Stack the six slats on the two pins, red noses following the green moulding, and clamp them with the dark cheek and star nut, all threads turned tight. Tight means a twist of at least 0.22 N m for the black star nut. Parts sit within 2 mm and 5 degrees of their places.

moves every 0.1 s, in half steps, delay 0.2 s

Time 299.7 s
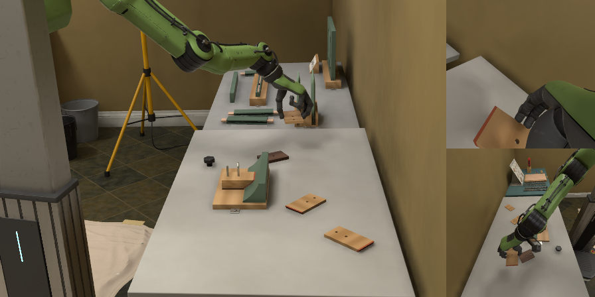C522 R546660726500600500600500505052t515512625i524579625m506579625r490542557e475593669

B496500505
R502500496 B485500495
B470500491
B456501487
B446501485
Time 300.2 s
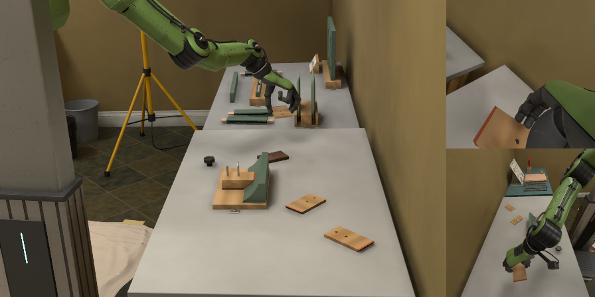C522 R541660731500600499600500509052t515512625i524579625m506579625r490542557e474593666

B439501484
B436501485
B437501484
B441501486
B449501488
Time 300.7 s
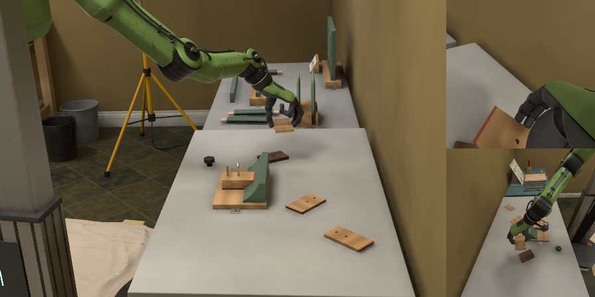C522 R539659692500600500600500504052t515512625i524579625m506579625r490542557e468593631

B460501490
B473500494
B487500499
hold
hold
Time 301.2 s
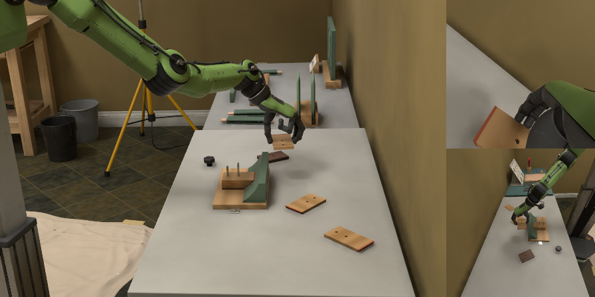C522 R536659664500600501600500500052t515512625i524579625m506579625r490542557e463593610

hold
R499498497500502500500
hold
R499498497500500500500
hold
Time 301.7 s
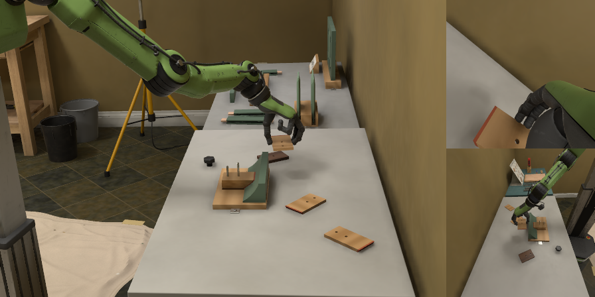C522 R536660665500600500600500500052t515512625i524579625m506579625r490542557e464593610

hold
hold
hold
R498496499
hold
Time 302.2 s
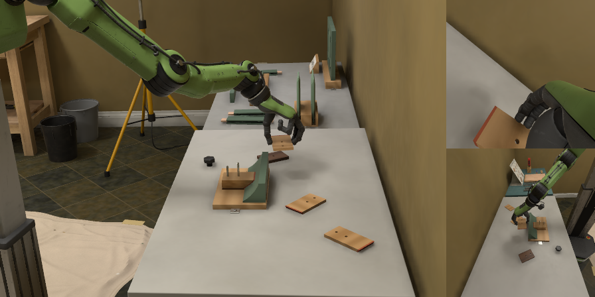C522 R536660665500600500600500500052t515512625i524579625m506579625r490542557e464593610

hold
hold
R498500495501512503500
R493500490503526508500
R489500486504540511500
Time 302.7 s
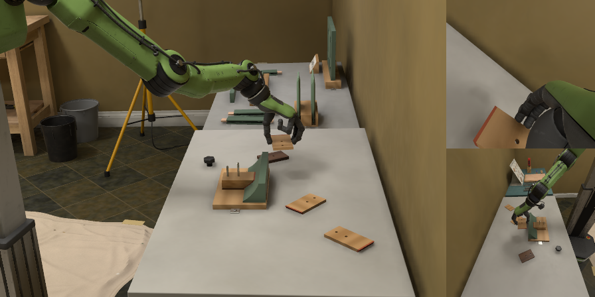C522 R536659665500600500600500499052t515512625i524579625m506579625r490542557e464593610

R484500482506548511500
R483500481504552511500
R480500482504554511500
R478500481502556510500
R475500484500556509500
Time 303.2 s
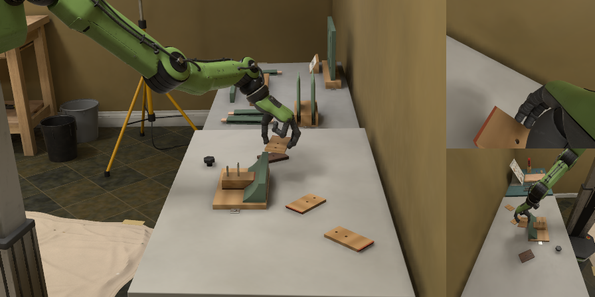C522 R532660661492600506592510461052t515512625i524579625m506579625r490542557e464591615

R472498485499554506500
R469498486497554505500
R467500487496556503500
R464500488495556502500
R459502489493554501500
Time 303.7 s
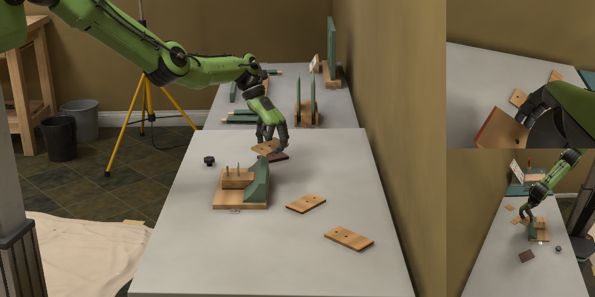C522 R525660658490599511561514422052t515512625i524579625m506579625r490542557e463589622

R456506490491554500500
R451510491490554498500
R447514491488554497500
R447518491488548497500
R451520492488538497500
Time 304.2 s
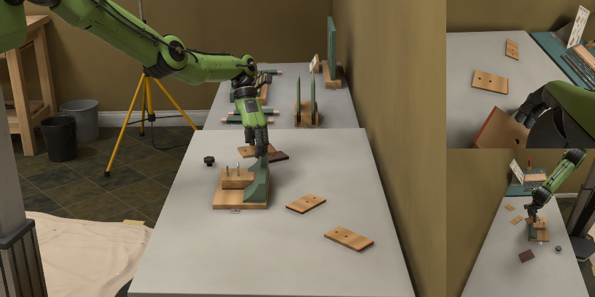C522 R514662655496600508516508402052t515512625i524579625m506579625r490542557e461587629

R461518493491526496500
R474512494495518497500
R486508496
R494502499
R498500499500500500500
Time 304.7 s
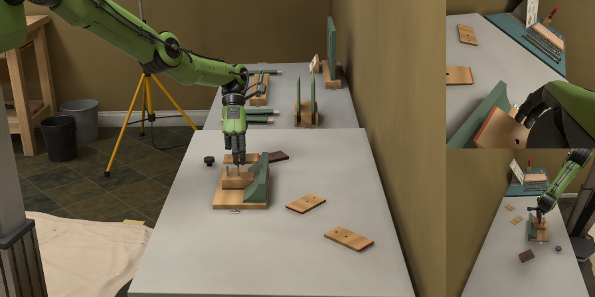C522 R505666653500600500489500401052t515512625i524579625m506579625r490542557e458585634

R500498500
hold
R500502500
R499506497
R498504499
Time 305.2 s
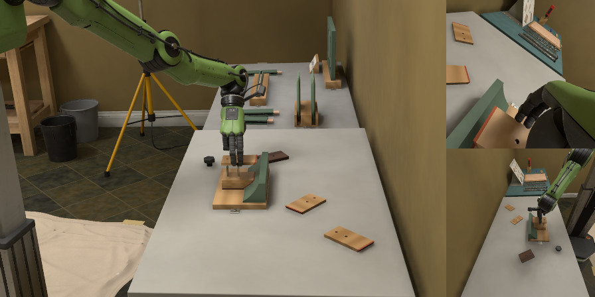C522 R504666653500600500489500401052t515512625i524579625m506579625r490542557e458585634

hold
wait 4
R498504499
R498506499
R500506500e500506500
hold
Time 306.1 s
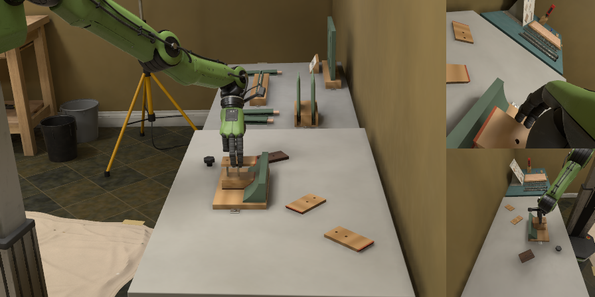C522 R504667653500600500489500401052t515512625i524579625m506579625r490542557e458585635

hold
hold
hold
hold
R500506500e500506500
R500512500e500514500
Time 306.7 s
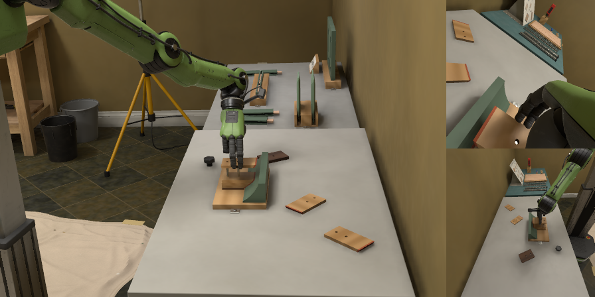C522 R504668653500600500489500401052t515512625i524579625m506579625r490542557e458586635

R500512500e500514500
hold
hold
hold
R498504499
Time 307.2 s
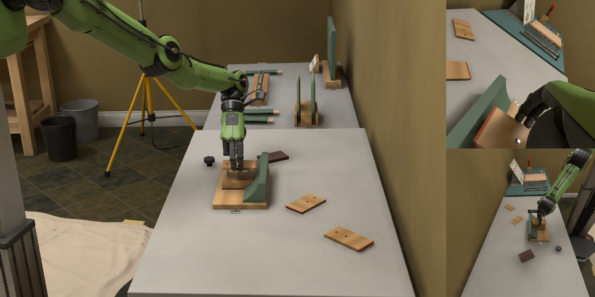C522 R504670653500600500489500401052t515512625i524579625m506579625r490542557e458588635

R498516499e500516500
R500532500e500532500
R500540500e500542500
R502532501e500534500
Re501518498
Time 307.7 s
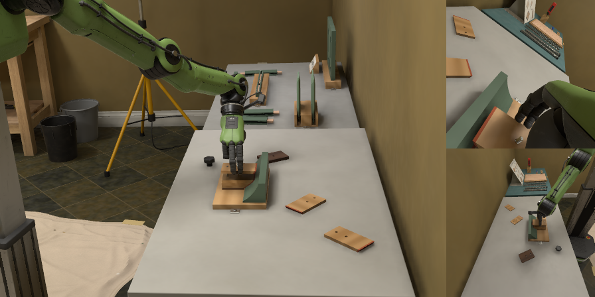C522 R504674653500600500489500401052t515512625i524579625m506579625r490542557e458593635

R500502500
hold
hold
hold
Rt501505500i500498500m499498500
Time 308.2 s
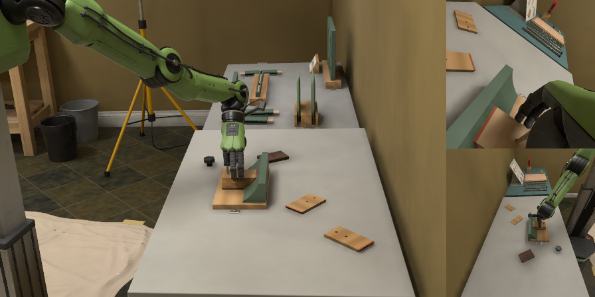C522 R504677653500600500489500401052t515512625i524579625m506579625r490542557e458596635

Rt500501500i500499500m500499500
Rt500499500i500501500m500501500
Rt500497500i500503500m500503500
Rt500496500i500504500m500504500
Rt500494500i500507500m500506500r500499502
Rt500497500m500505500r500499505
Rr500498506
Rr500499506
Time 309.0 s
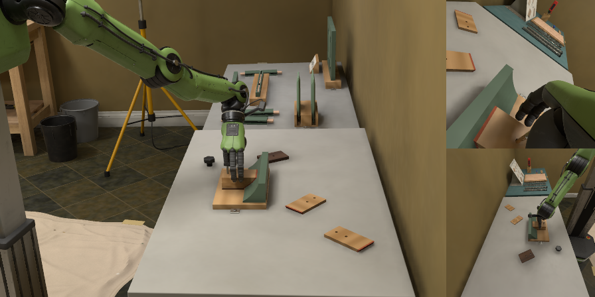C522 R504677653500600500489500401065t515506625i524586625m506586625r490541559e458596635

Rr500499504
Rr500500503
hold
hold
R500496500
R500484500e500484500
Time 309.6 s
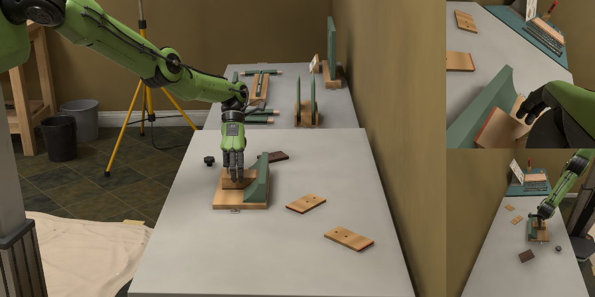C522 R504677653500600500489500401066t515506625i524587625m506587625r490540566e458596635

R500468500e500468500
R498454499e498458499
R498456499e498456499
R498466499e499460502
R498482499e499478502
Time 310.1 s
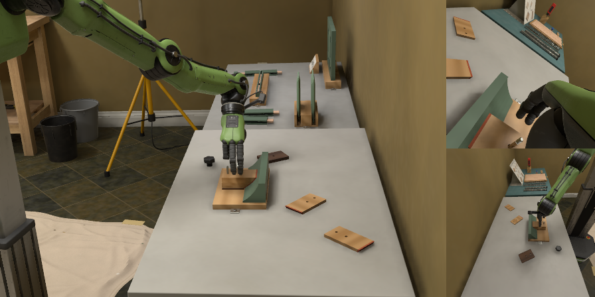C522 R504669653500600500489500401066t515506625i524587625m506587625r490540566e458588634

hold
hold
hold
hold
R526486492502492501500
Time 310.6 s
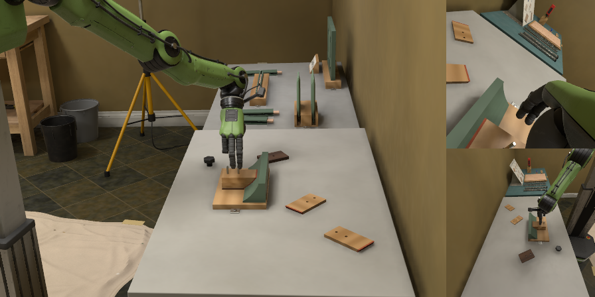C522 R504667653500600500489500401066t515506625i524587625m506587625r490540566e458585634

R555474482504484502500
R587470461505470503500
R604476447507456503500
R608484438506448501500
R602494437504444497500
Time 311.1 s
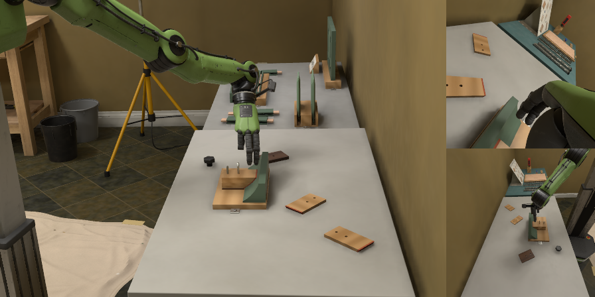C522 R519662646497600503509504401066t515506625i524587625m506587625r490540566e464584627

R592500439500442496500
R584502444498442495500
R570502453496450494500
R555504462495458496500
R539502474497470496500
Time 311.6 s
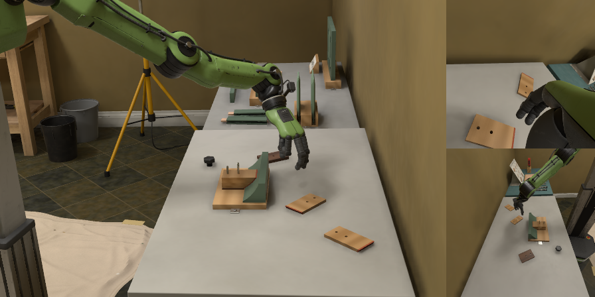C522 R543661631498600502555503417066t515506625i524587625m506587625r490540566e471584614

R526502483497480496500
R512500493
hold
hold
hold
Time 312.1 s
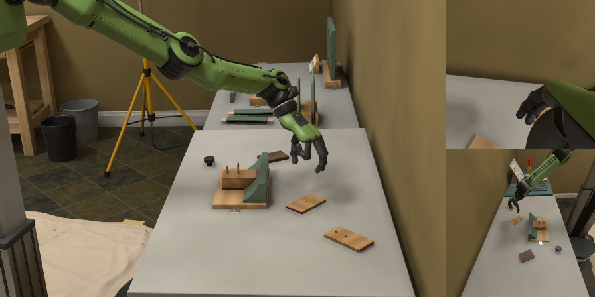C522 R549661626500600500568500427066t515506625i524587625m506587625r490540566e472583611

hold
R498508499e499512497
R498522499e499524497
R500538500e498538499
R501550503e499544502
R501560503e498548504
R501554503e499548502
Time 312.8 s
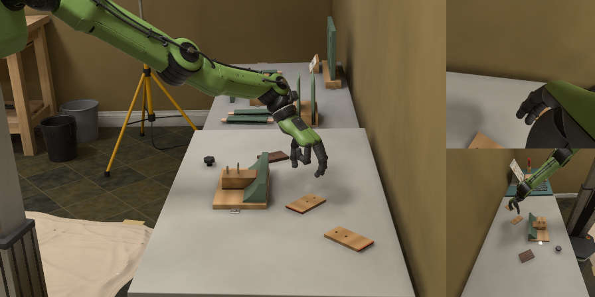C522 R549667626500600500568500427066t515506625i524587625m506587625r490540566e472590610

R502548501498500499500e500546500
R502548501e501546498
R500550500e500548500
R500548500e500546500
R502542501e501546498
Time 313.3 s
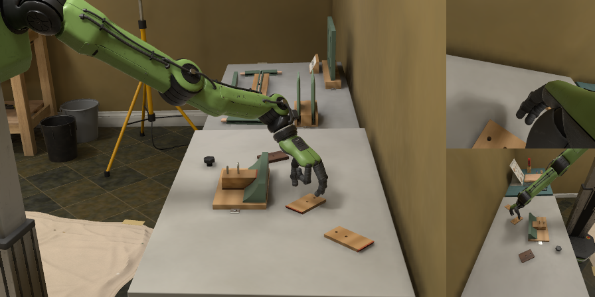C522 R549681626500600501568501427066t515506625i524587625m506587625r490540566e472603611

R502532501e502544496
hold
R499506502
hold
hold
